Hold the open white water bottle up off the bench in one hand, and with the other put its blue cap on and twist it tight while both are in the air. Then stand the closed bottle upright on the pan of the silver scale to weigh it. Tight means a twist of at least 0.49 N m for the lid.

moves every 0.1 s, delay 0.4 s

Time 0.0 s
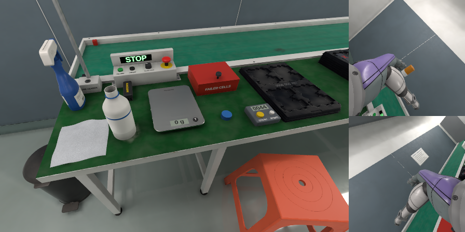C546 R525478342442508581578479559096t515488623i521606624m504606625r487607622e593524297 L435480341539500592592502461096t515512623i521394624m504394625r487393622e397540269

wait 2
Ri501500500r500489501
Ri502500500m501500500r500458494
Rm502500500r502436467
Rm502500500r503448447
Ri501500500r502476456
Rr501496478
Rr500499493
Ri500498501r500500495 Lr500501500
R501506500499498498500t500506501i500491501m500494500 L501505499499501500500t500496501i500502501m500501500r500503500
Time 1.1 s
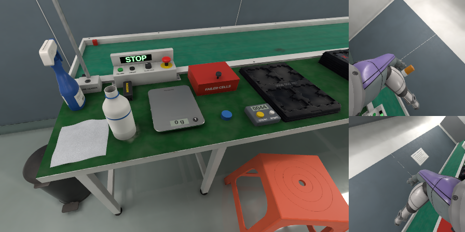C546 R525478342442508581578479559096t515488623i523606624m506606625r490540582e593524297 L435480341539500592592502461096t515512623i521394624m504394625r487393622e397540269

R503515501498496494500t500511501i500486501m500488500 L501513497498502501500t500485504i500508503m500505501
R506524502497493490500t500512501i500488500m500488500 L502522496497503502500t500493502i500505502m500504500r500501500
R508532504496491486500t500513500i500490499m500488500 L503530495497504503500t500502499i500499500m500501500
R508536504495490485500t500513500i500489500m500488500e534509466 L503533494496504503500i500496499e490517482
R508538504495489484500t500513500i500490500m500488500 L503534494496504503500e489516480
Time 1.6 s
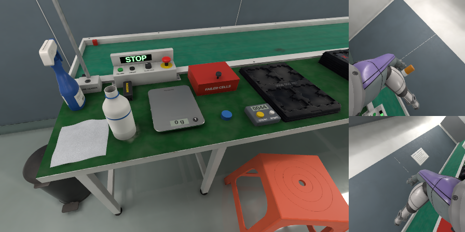C546 R526481343440511579576477561090t515493624i523596626m506601625r490540567e596525295 L436482340540502591591502460096t515508624i521397625m504395625r488396622e397541268

R508536503495489484500t500506500i500494500m500494500 L503533493496504503500e490515479
R508536503495490485500t500504500i500497500m500495500 L504533494495505503500
R508537504495490485500t500504500i500498500r500500499 L503534494495505502500
R508538504495489484500t501518498i499491499m500491498r500500497 L503534494495505502500
R507536504495489484500t500502500i500499500m500498500r500500499 L503533494496504503500e492511477
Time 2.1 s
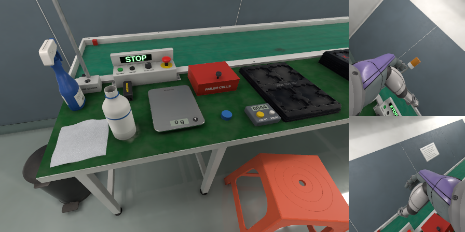C546 R529498344433532567558465574057t515511624i523581625m506584625r490540566e611530278 L437498337546509588589504454096t515509624i521397625m504396625r487395622e392550258

R507537504495490485500r500500501 L503534494496504503500
R507537504495490485500t499492501 L503534494496504503500
R507537505495490485500 L504533494495505503500
R506537505495490484500i500501500 L504533494495505503500
R506537504495489484500 L503534494496504503500e494504477
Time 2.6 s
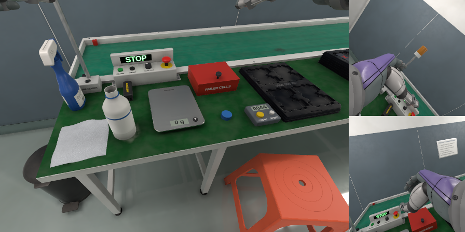C546 R533519345435557550531460586041t515521624i523576625m506577625r490540565e619528264 L439516334552518583584504446096t515510623i521397625m504396625r487395622e388558246

R506537504495489484500 L503534495496504503500
R506537504495490484500 L503534494495505502500
R506537504495490485500 L503533494495505502500
R506538504495489484500 L503533494496504503500
R506538504495490484500 L504533494496504503500e497501483
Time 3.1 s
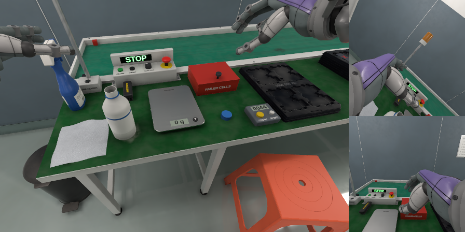C546 R537540347446578532502464593049t515514625i523579625m506579625r490540566e620529263 L441535330557528577579504439096t515510623i521397625m504396625r487395622e385562234

R505538504495490484500 L504534494496505503500
R505538503496490484500 L503534495495505503500
R505538503496489484500e492509513 L503534495495504503500
R505536504496490485500e492508513 L503532495496504502500
R505535504496491486500e491508514 L503531494496504502500
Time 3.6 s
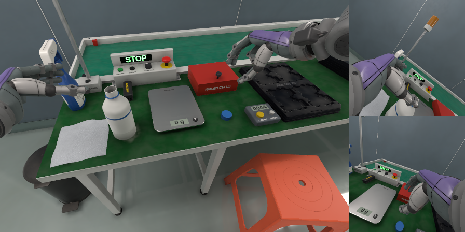C546 R541562348469594514473477594049t515514625i523579625m506579625r490540566e617533268 L444555326563537569573503432096t515510623i521397625m504396625r488395622e383563224

R504530503496492488500 L502525495497503502500
R503523502497493490500 L502520496497503502500
R502516501498496493500 L502514498
R501510501499498496500 L501509499499501501500
R500505501499499498500 L501505499
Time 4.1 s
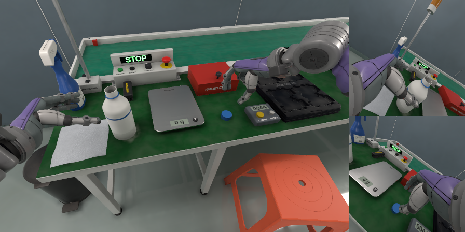C546 R545581350493600502453494588049t515514625i523579625m506579625r490540566e613538274 L445571323566545561568501427096t515510623i521397625m504396625r488395622e384564219

R500502500
hold
hold
R500500500 L501500501
R500505501 L505502506
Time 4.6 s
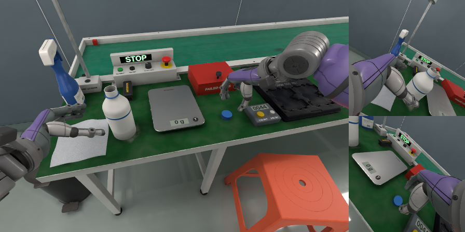C546 R545586350500600500449500586049t515514625i523579625m506579625r490540566e611540277 L446576322566547559566500425096t515510623i521397625m504396625r487395622e384565218

R499510503 L510505511
R498515504 L516508516e513517520
R498518504501500500500 L519509519
R499521503 L521510521
R499521502 L520510521
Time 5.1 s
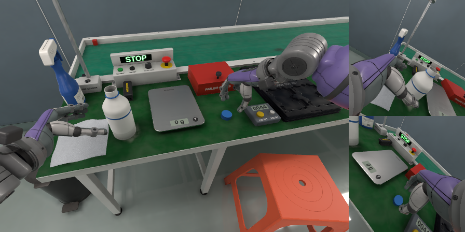C546 R545589351500600500449500586049t515514625i523579625m506579625r490540566e611540277 L449577325566547559566500425096t515510623i521397625m504396625r487395622e386569220

R499517501 L517508518
R500513501 L513506514
R500509500 L509505509
R500506499 L506503506
R500503500 L503502503
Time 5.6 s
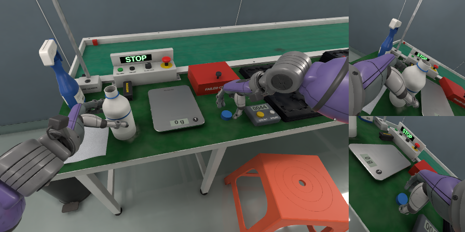C546 R545599352500600500449500586049t515514625i523579625m506579625r490540566e610544278 L459582335566547559566500425096t515510623i521397625m504396625r488395622e396579232

R500501500
hold
hold
Rt500503500i500497500m500497500 Lt500494501i500502500m500502500r500503500
Rt500509500i500492500m500492500 Lt500491501i500504500m500504500r500505500
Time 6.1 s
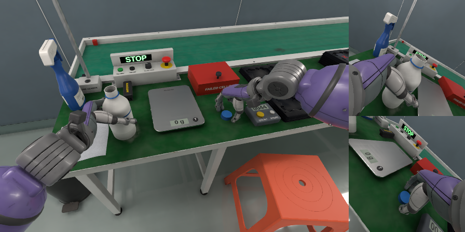C546 R545601352500600501449500586049t515514625i523579625m506579625r490540566e609545278 L461583338566547559566500425096t515509623i521397625m504396625r488395622e399581235

Ri500491500m500491500 Li500505500m500505500r500505500
Rt501511498i500495499m500495498r500500499 Lt500494500i500505500m500505500r500505500
Rt500501500i500499500m500498500r501500500 Lt500495500i500505500m500505500r500505500
Rt500502500i500498500m500499500 Lt500495500i500505500m500505500r500505500
Rt501514497i499491499m500492499r500500499 Lt500494500i500505500m500505500r500505500
Rt503531489i498484496m500485495r500500497 Lt500494500i500505500m500505500r500505500
Rt505539483i498480494m499481492 Lt500495500i500505500m500505500r500505500
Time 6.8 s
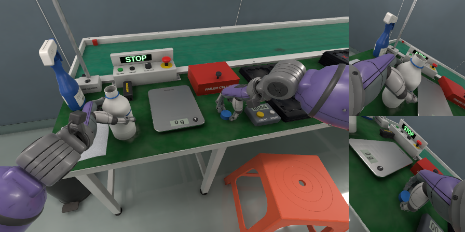C546 R545601352500600501449500586032t515524624i523572625m506571624r490540566e609545278 L461583338566547559566500425080t515499624i521404625m504403625r488403622e399581235

Rt504536485m499483493r500500497 Lt500496500i500505500m500505500r500505500
Ri498479494m500482493r500500497 Lt500501500i500505500m500505500r500505500
Rt503532487i498481494m501483493 Li500505500m500505500r500505500
Rt502527490i498484496m500486495r500500497 Li500505500m500505500r500505500
Rt501521494i498488497m499489497r500500497 Li500505500m500505500r499500500
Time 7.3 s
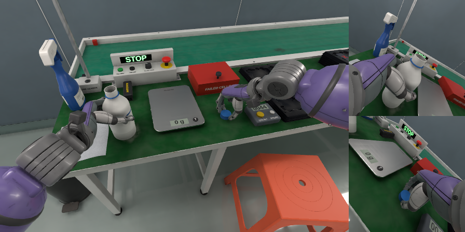C546 R545601352500600501449500586026t516527624i524570625m505568625r490540563e609545278 L461583338566547559566500425065t515492624i521413625m504411625r488411621e399581235

Rt501515496i498491498m500492498 Li500505500m500500499r500499500
Rt500511497i498493498m501494498r500501497 Li500505500m500499500
Rt500508498i499494499m501496498 Lt500492500i500503500m500502500r500501500
Rm500496499 Lt501475498i500512499m500508499r500503500
Rt501514497i499492498m499494498r499502499 Lt502460493i499520496m500513498r500505500
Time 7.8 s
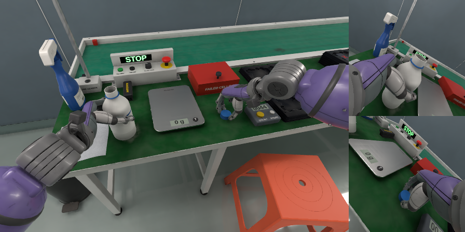C546 R545601352500600501449500586027t515526624i524570625m506568625r490540559e609545278 L461583338566547559566500425063t515495624i521419625m504415625r487414622e399581235

Rt502521494i498489497m499490497 Lt503457490i499524495m500514497r500507500
Rt502523493i498488497 Lt503457489i499527494m500517497
Ri498487497m500489496 Lt502459489r501507499
Lr501508499
Ri499488497
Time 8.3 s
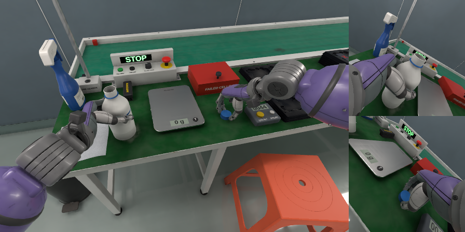C546 R545601352500600501449500586028t515525624i524569625m506568625r490543556e609545278 L461583338566547559566500425055t516488624i521421625m504416625r487415622e399581235

Rt502521494m500490497
R500499500t502520495i499489497m500491497 L500499500
R500493500500499500500t502519495 L500494500
R500485500500498500500t502518495i498490497m500492497 L501488500500501500500
R500475500500497500500t502517496i498491498 L504481502500503500500e495490510
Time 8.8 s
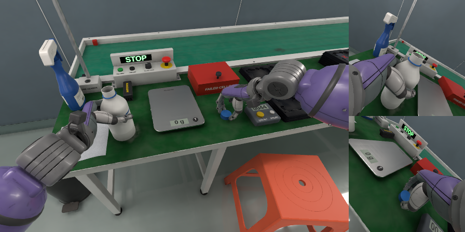C546 R545601352500600501449500586027t515526624i524569625m506567625r489543556e609545278 L461583338566547559566500425050t517487624i520423625m504419625r487417621e399581235

R500467500500497500500t502516496i498492498m500493498 L509479503500505500500e495488515
R497459500500495500500 L516482505500509500500t500461489e497489517
R493455499500493500500t501515496 L523488507500512500500e500491518
R487452499500491500500 L525492508500514500500e502491519
R483454498499489500500 L526495507500514500500e502491518
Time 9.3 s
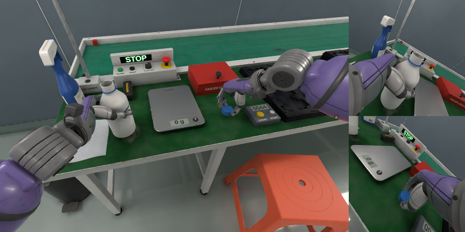C546 R544590352500600501445500584028t515525624i524569625m506567625r489543556e610542278 L464576338569547555562500422050t516487624i520423625m504419625r487417621e398578239

R480454498499487500500 L526497508500514500500e503490519
R478455498500487500500t501517496i499491498m500493497 L526497508500514500500
R477455498500487500500 L526497508500514500500
R477455498500487500500e480485522 L526497508500514500500
R477458497499487500500 L526497508500514500500
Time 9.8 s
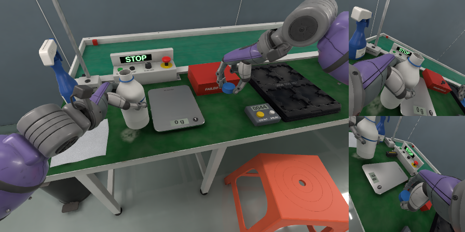C546 R536565351500600500430500571028t515525624i524569625m506567625r489543556e607537284 L478573342581547536541500409050t515487624i520424625m504419625r487416621e399573249

R474460497500487500500 L525497508500514501500
R467468497500487500500 L525497508500513501500
R460478496500488500500 L525497508500513500500e510481523
R459492495500491500500 L524497507500513500500
R462502496500494500500 L521497506500511500500
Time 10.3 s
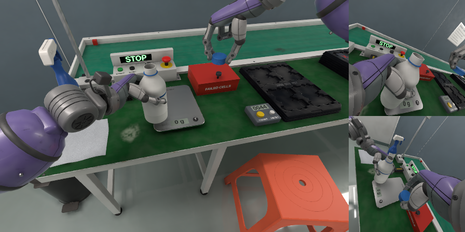C546 R523542350500600500415500552028t515525624i524569625m506567625r489543556e595530295 L493572345587547514516500401050t515487624i520424625m504419625r487416621e403567260

R469506497500496500500t501515496m500493498 L517498505500509500500
R478505498500497500500 L511498504500506500500
R489507498 L506498502
R497508499
R500507500500500501500
